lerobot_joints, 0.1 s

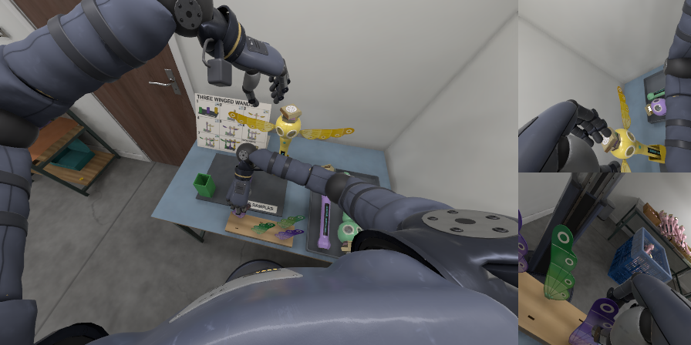R joints 38 19 -58 84 81 -95 -99, 378 -29 173, -2 8 -100, -87 49 6, 6, tips 15 34 124, 24 55 126, 7 55 125, -10 40 66, -21 39 59. L joints 97 14 -74 98 90 -63 -7, 460 -134 567, 24 -10 -96, 1 99 -10, 33, tips 15 -23 124, 21 -71 125, 4 -70 125, -12 -71 122, -27 -73 109. Torso joints 873. Base. Head -16 57. Camera 118 -19 811, 52 -15 -84, -28 -96 0
{"right_j1.pos": 37.7, "right_j2.pos": 18.5, "right_j3.pos": -58.4, "right_j4.pos": 84.4, "right_j5.pos": 81.0, "right_j6.pos": -95.3, "right_j7.pos": -98.6, "right_grip.pos": 6, "right_thumb_x.pos": 15.5, "right_thumb_y.pos": 34.0, "right_thumb_z.pos": 124.2, "right_index_x.pos": 23.7, "right_index_y.pos": 55.3, "right_index_z.pos": 125.7, "right_middle_x.pos": 6.6, "right_middle_y.pos": 55.2, "right_middle_z.pos": 125.4, "right_ring_x.pos": -9.5, "right_ring_y.pos": 40.2, "right_ring_z.pos": 65.5, "right_little_x.pos": -21.5, "right_little_y.pos": 39.2, "right_little_z.pos": 59.1, "left_j1.pos": 96.6, "left_j2.pos": 13.6, "left_j3.pos": -73.6, "left_j4.pos": 98.2, "left_j5.pos": 89.7, "left_j6.pos": -62.8, "left_j7.pos": -7.1, "left_grip.pos": 34, "left_thumb_x.pos": 15.1, "left_thumb_y.pos": -22.8, "left_thumb_z.pos": 123.9, "left_index_x.pos": 21.2, "left_index_y.pos": -70.8, "left_index_z.pos": 125.5, "left_middle_x.pos": 3.9, "left_middle_y.pos": -70.5, "left_middle_z.pos": 125.2, "left_ring_x.pos": -12.2, "left_ring_y.pos": -71.1, "left_ring_z.pos": 121.8, "left_little_x.pos": -27.1, "left_little_y.pos": -73.0, "left_little_z.pos": 109.2, "t1.pos": 872.5, "forward.pos": 0.0, "left.pos": 0.0, "turn_left.pos": 0.0, "pan.pos": -16.0, "tilt.pos": 57.0}

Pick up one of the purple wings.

{"right_j1.pos": 37.7, "right_j2.pos": 18.5, "right_j3.pos": -58.4, "right_j4.pos": 84.4, "right_j5.pos": 81.0, "right_j6.pos": -95.3, "right_j7.pos": -98.5, "right_grip.pos": 1, "right_thumb_x.pos": 15.0, "right_thumb_y.pos": 38.0, "right_thumb_z.pos": 124.2, "right_index_x.pos": 23.7, "right_index_y.pos": 50.8, "right_index_z.pos": 125.6, "right_middle_x.pos": 6.6, "right_middle_y.pos": 50.7, "right_middle_z.pos": 125.4, "right_ring_x.pos": -9.5, "right_ring_y.pos": 40.3, "right_ring_z.pos": 65.6, "right_little_x.pos": -21.3, "right_little_y.pos": 39.1, "right_little_z.pos": 59.0, "left_j1.pos": 96.6, "left_j2.pos": 13.7, "left_j3.pos": -73.6, "left_j4.pos": 98.2, "left_j5.pos": 89.7, "left_j6.pos": -62.8, "left_j7.pos": -7.1, "left_grip.pos": 34, "left_thumb_x.pos": 15.2, "left_thumb_y.pos": -22.6, "left_thumb_z.pos": 124.0, "left_index_x.pos": 21.2, "left_index_y.pos": -70.8, "left_index_z.pos": 125.5, "left_middle_x.pos": 3.9, "left_middle_y.pos": -70.5, "left_middle_z.pos": 125.0, "left_ring_x.pos": -12.2, "left_ring_y.pos": -71.2, "left_ring_z.pos": 121.8, "left_little_x.pos": -27.5, "left_little_y.pos": -73.0, "left_little_z.pos": 109.2, "t1.pos": 872.5, "forward.pos": -0.1, "left.pos": 0.0, "turn_left.pos": 0.0, "pan.pos": -16.0, "tilt.pos": 57.0}
